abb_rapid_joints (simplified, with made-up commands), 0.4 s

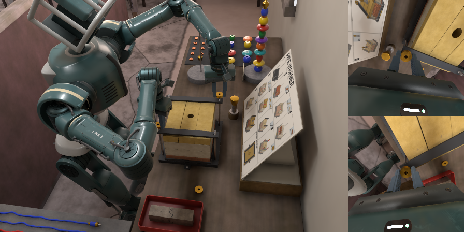R joints 92 33 -79 131 -81 98 -155, 295 -85 173, 0 0 -100, 96 -28 0, 27. L joints 113 25 -113 88 -69 78 157, 498 106 173, 1 -1 -100, -99 -17 -1, 27. Torso joints 366. Base. Camera 572 -861 955, -20 71 -68, 98 19 -9
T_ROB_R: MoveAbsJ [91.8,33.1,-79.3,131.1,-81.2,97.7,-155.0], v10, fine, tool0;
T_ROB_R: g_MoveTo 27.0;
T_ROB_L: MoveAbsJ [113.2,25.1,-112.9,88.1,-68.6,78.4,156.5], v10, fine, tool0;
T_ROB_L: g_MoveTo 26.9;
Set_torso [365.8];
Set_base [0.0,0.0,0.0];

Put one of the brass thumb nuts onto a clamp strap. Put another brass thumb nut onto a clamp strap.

T_ROB_R: MoveAbsJ [91.4,33.2,-79.7,131.3,-81.9,97.5,-155.6], v10, fine, tool0;
T_ROB_R: g_MoveTo 18.1;
T_ROB_L: MoveAbsJ [112.9,25.2,-113.1,88.3,-68.9,78.0,156.6], v10, fine, tool0;
T_ROB_L: g_MoveTo 17.6;
Set_base [-0.1,0.1,0.0];
